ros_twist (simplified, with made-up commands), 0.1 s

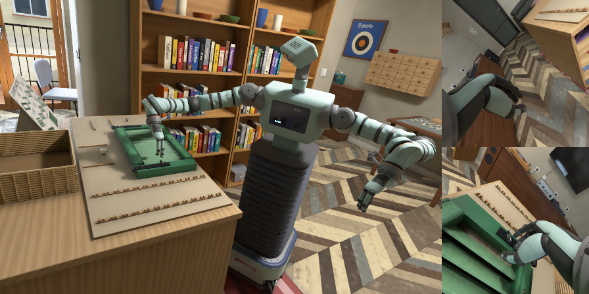R 571 -388 92, 0 0 -100, 57 82 0, 29, tips 19 23 105, 18 76 105, 3 54 105. L 519 401 163, 0 0 -100, -94 34 0, 12, tips 12 -27 104, 20 -51 105, 6 -52 105. Base. Camera 1352 297 600, -82 -41 -40, -50 86 13

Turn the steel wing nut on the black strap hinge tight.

right_twist: {linear: {x: 0.008, y: 0.028, z: -0.001}, angular: {x: -0.01, y: -0.01, z: -0.61}}
right_gripper: {position: 0.029}
right_thumb: {thumb_x: 0.000, thumb_y: 0.000, thumb_z: 0.000}
right_index: {index_x: 0.000, index_y: 0.000, index_z: 0.000}
right_middle: {middle_x: 0.000, middle_y: 0.000, middle_z: 0.000}
left_twist: {linear: {x: 0.000, y: 0.000, z: 0.000}, angular: {x: 0.00, y: 0.00, z: 0.00}}
left_gripper: {position: 0.012}
left_thumb: {thumb_x: 0.000, thumb_y: 0.000, thumb_z: 0.000}
left_index: {index_x: 0.000, index_y: 0.000, index_z: 0.000}
left_middle: {middle_x: 0.000, middle_y: 0.000, middle_z: 0.000}
cmd_vel: {linear: {x: 0.000, y: 0.000}, angular: {z: 0.00}}
